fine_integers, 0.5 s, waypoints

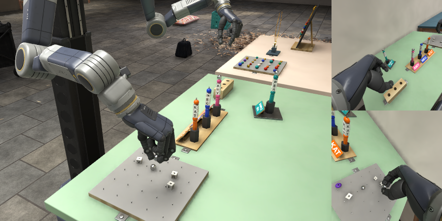R 530 -341 86, 0 0 -100, 91 42 0, 7, tips 15 35 124, 24 57 125, 6 56 126, -10 41 61, -22 40 55. L 451 301 205, 1 -41 -91, -93 33 -15, 18, tips 15 -23 124, 15 -71 126, 6 -43 74, -10 -40 66, -21 -39 59. Base. Camera 824 -792 487, -45 76 -47, 86 51 0
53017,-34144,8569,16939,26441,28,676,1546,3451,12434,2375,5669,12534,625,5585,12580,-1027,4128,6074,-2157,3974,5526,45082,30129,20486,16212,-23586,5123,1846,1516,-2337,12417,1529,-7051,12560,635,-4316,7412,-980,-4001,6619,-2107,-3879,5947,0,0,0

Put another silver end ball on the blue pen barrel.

53077,-23790,14795,14114,28113,31,0,1576,3963,12289,2277,5370,12434,609,5246,12443,-1024,4176,5945,-2085,4049,5354,45081,30137,20492,16212,-23583,5128,1809,1506,-2299,12412,1490,-6993,12479,627,-4327,7435,-986,-3997,6593,-2082,-3883,5953,9,1,0
